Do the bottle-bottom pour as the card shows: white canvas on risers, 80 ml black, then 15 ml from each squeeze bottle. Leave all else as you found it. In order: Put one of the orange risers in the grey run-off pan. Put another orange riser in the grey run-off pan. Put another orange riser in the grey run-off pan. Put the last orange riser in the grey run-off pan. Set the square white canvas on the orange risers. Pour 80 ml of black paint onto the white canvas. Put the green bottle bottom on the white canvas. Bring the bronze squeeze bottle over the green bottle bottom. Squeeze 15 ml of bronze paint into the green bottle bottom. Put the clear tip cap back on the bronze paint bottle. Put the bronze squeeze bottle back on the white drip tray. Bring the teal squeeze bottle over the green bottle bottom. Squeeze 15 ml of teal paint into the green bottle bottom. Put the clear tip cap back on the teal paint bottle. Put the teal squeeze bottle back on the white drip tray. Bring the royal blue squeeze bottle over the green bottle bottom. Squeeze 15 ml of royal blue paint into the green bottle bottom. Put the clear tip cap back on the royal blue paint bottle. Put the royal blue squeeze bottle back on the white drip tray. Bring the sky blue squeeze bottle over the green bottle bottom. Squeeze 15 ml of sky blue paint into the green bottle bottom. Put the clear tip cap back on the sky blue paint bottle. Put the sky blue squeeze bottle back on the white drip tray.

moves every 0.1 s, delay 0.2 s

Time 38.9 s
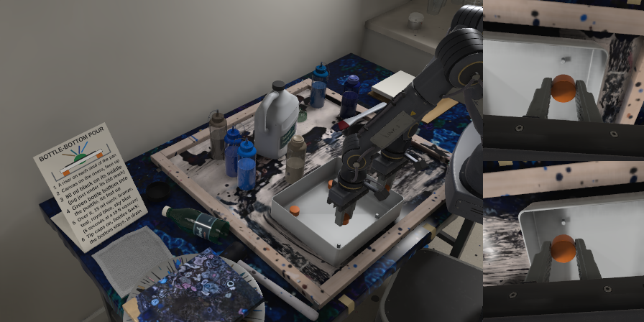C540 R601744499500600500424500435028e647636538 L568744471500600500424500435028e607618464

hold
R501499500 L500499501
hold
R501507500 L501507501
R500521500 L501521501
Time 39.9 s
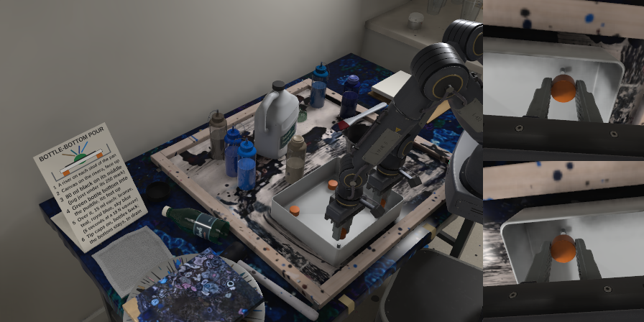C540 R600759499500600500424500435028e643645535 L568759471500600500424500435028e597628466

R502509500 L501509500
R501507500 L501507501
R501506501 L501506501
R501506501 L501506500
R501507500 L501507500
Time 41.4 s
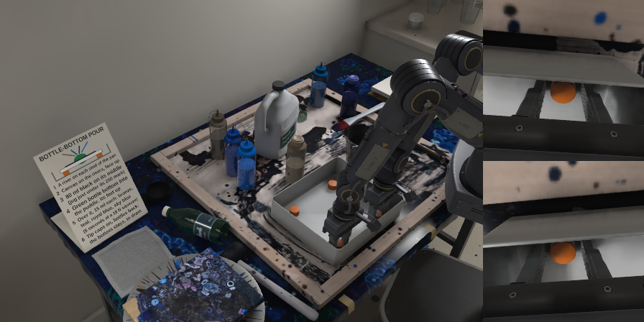C540 R600767499500600500424500435043e641651534 L567767471500600500424500435043e592634466

R501487500 L501487501
R502474500 L502474500
R502459500 L502460500
R503451505500501500503e511469516 L502451505500501500504
R505450514500503500500 L504450512501502500500
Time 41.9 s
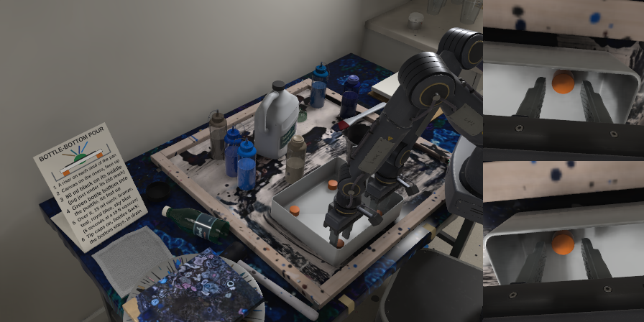C540 R600757499500600500424500435043e644644535 L568757471500600500424500435043e598626465

R508460526499506500506 L507460522501505500509
R511469538498508500500 L509469533501508500500
R513479546498509499505 L511478541502509500507
R514483548498510499500 L511482543502510500500
R515483549499511500505 L512483543502510500507
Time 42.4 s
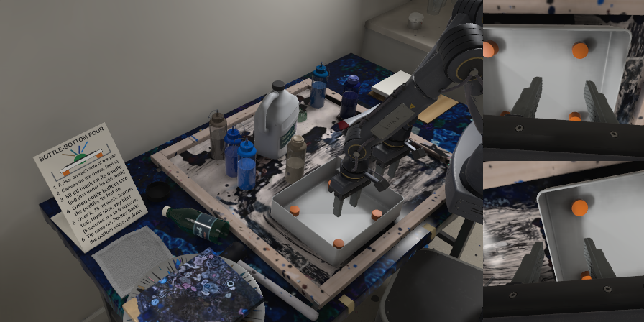C540 R604738515500600497418498444054e652626550 L571738485499600502417501444059e612614467

R514483548499510500500 L512483542503510500500
R514482548498510500505 L512482543503510500507
R514483548498510500500 L511482543502510500500
R514483548499510499505 L511482543502510500506
R514482549499510499500 L512482543503511500500
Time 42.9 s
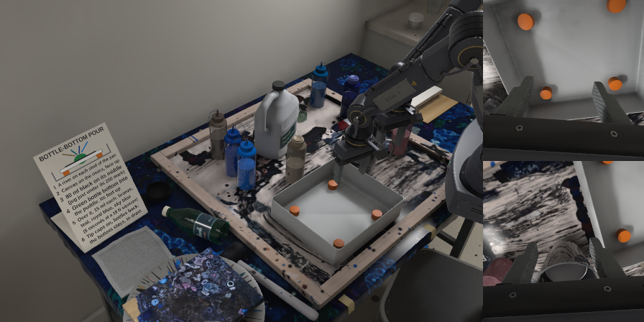C540 R612728543499600494407496462069e663615568 L577727510500600507407503462079e616610472

R515483549498510500500 L512484543503510500503
R515485549498510500500 L512486543502510500500
R514487550498511500505 L512487545502511500504
R514490550498511500500 L512489544503511500500
R515492551499511499500 L512492544503510500503
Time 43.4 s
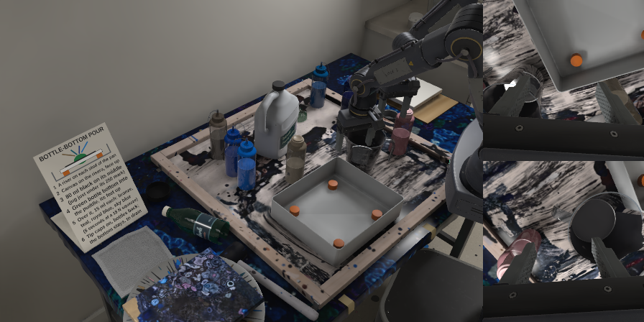C540 R619720568497600491402496479074e677608584 L583720531502599510402504479086e616610478

R515495550499510499500 L512495544503510500500
R514497550498510500500 L512497545503511500500
R514499550498511500500 L512498544502511501500
R515499551498511500500e513504520 L513498545502511501500
R515499551498511500500e511505520 L513499545503511500500
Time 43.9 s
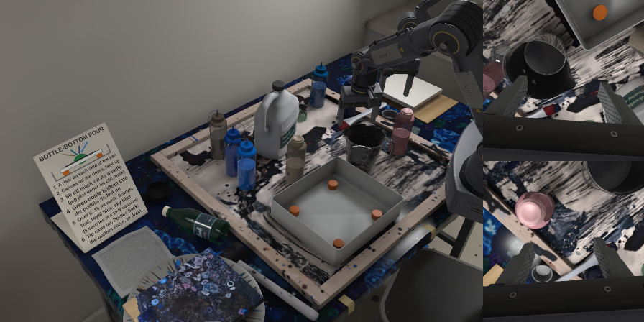C540 R627718598496599487400496502074e687608594 L589718558504599514400504502089e613613490

R514499551499511500500e509506518 L512499545503510500500
R513499550499510500500e506506515 L512499543503510500500
R515499551498510499500 L512499544503511500500
R514499550498511499500 L512499544503511500500
R514499550499511500500 L512499543503510501500
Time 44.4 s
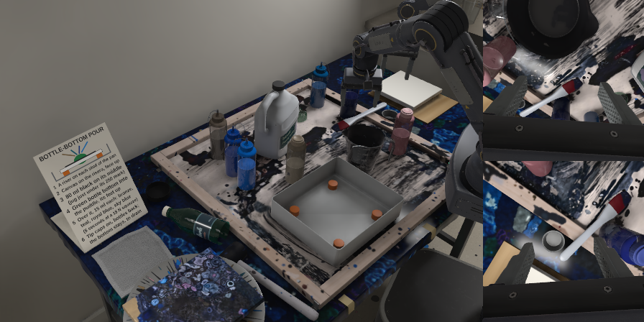C540 R635718626494599484402497522074e692611604 L596717583508598518403504522089e610620505

R514499549499510500500 L512499543503510501500
R514499550498511500500 L512499544503511500500
R513499549498511500500 L511499543502511500500
R514499551499511500500 L512499544502511500500
R514499550499510500500 L512499543503510500500
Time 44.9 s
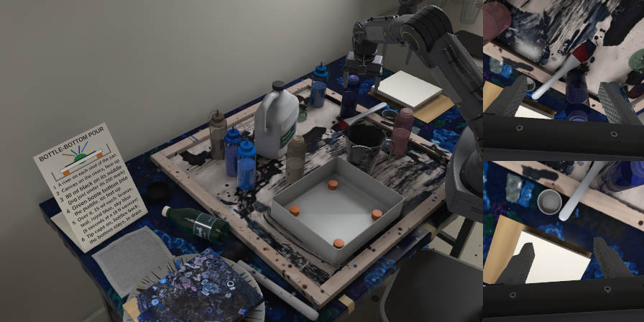C540 R642717654490598482409498541074e692617613 L602717607511597519409502541089e610630522

R514499549498510500500 L512499542503510500500
R514498550498511500500 L512498543503511501500
R510499537499508500500 L509499532503508501500
R506499517500504500500 L505499515502504500500
R501498501
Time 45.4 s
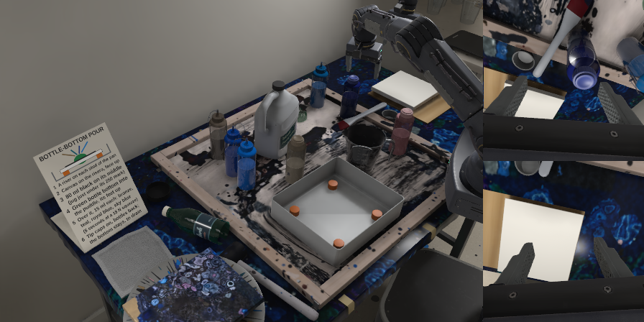C540 R648718679487597481417500556074e690629625 L608717628514597521417500556089e615645539

hold
hold
hold
hold
R499500498 L500499498
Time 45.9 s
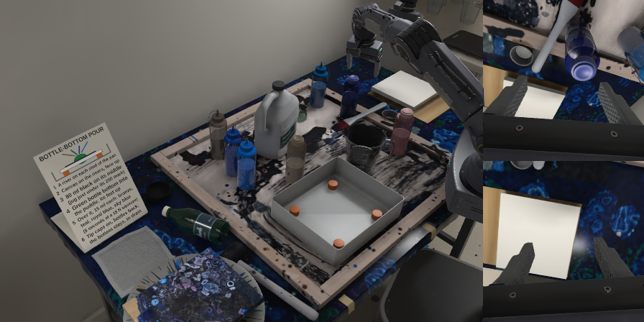C540 R648717678487597481417500556074e690629625 L608717628515597522418500557089e615645540

L499499497
hold
hold
hold
R501499498 B500500496
B500498482
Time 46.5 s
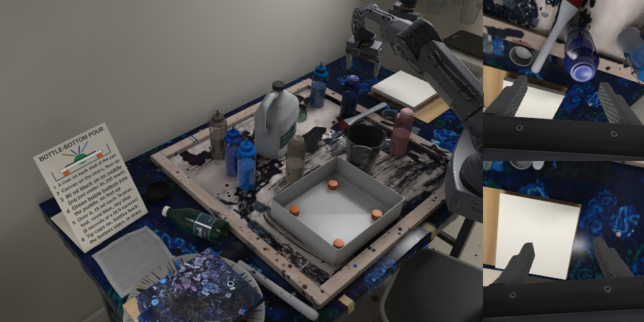C540 R648718678487597481417500556074e690629625 L607717628515597522418500557089e615645539

B499497464
B498496449
L502499499 B498495440
B498495442
B499496449
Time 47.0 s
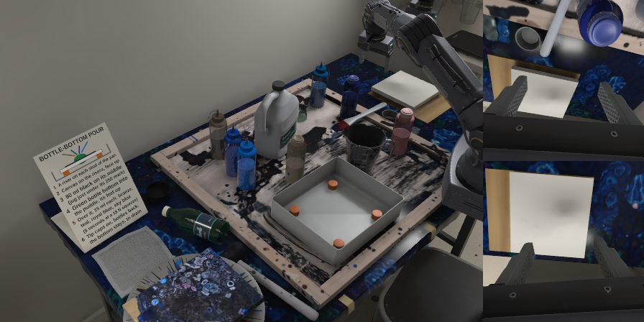C540 R674718685485597483426500568074e708629626 L626717641518596519427500568089e621645552

B499497461
B499498480
hold
hold
hold
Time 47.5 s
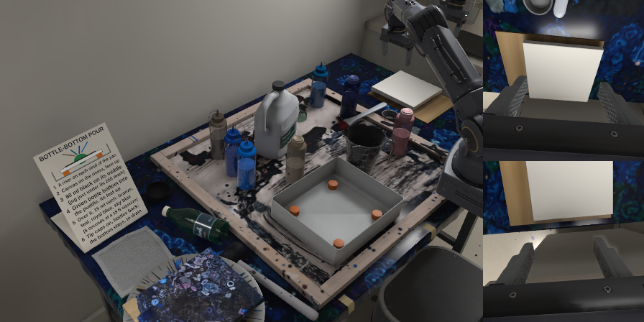C540 R695718688483597485435500576074e722629625 L643717650520597517435500576089e627645562

hold
hold
hold
hold
R499519499 L500520499
R499539499 L500540499
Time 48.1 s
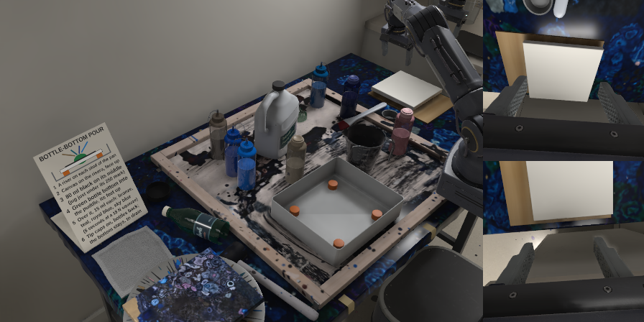C540 R695718688483597485435500576074e722629626 L643717650520597517435500576089e627645562

R499550499 L500551500
R499547499 L500547500
R499547498 L500548499
R499545499 L500546499
R499544498 L501545500
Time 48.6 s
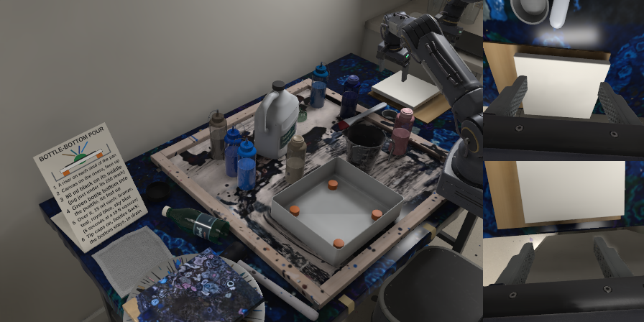C540 R695739688483597485435500576074e720640633 L643739650520597517435500576089e626657567

R497539497 L502540502
R496532496 L504533502
R496526496 L505526502
R495521495 L506521503
R494517494 L506518504
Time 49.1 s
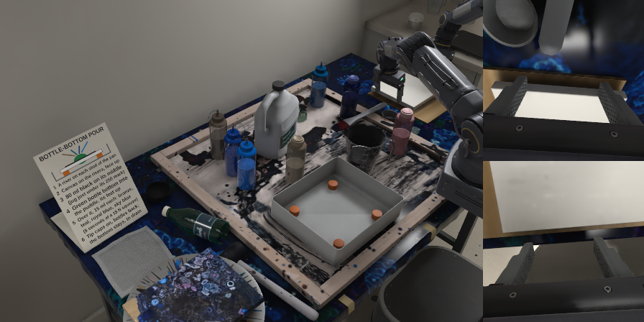C540 R693762687483597485435500576074e717652638 L644762652520597517435500576089e629671571

R495510494 L505510503
R496502495 L504502502
R496498495 L504498502
R496498496 L504498502
hold
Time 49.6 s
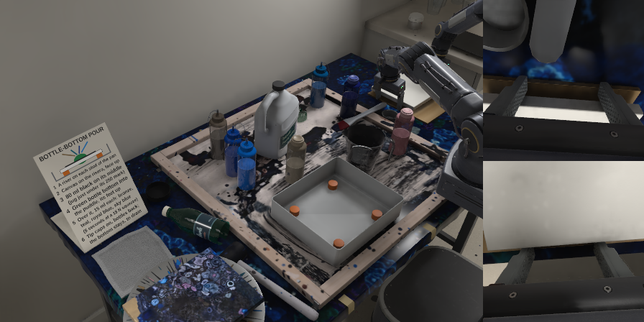C540 R691767685483597485435500576074e715655639 L647767654520597517435500576089e632678572

hold
R497495495 L503494500
R497489495 L503489500
R497481496 L503481500
R497475496 L504474500
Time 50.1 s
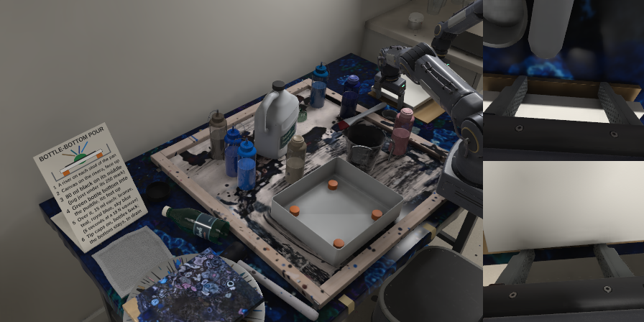C540 R691766685483598486435500576074e715653638 L647766654519597516435500576089e632677572

R497469496 L503468500
R496466496 L503464500
R496465496 L503463500
R497464496 L503463500
R497463496 L503463500
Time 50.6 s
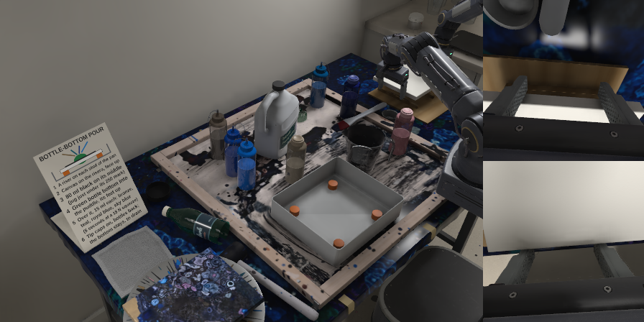C540 R691752685483598486435500576074e717643634 L647752654519597517435500576089e631666570

R497464496 L504464500
R497464496 L504463500
R497464496 L503463500
R497465496 L503463500
R497464496 L503463500
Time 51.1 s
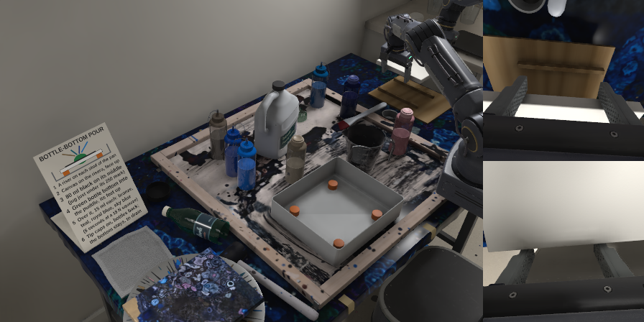C540 R691734685483598486435500576074e718633628 L647734654519597517435500576089e632656568

R497464496 L504463500
R497464496 L504463500
R497464496 L503464500
R496464494 L502463498
R492470486 L498468490
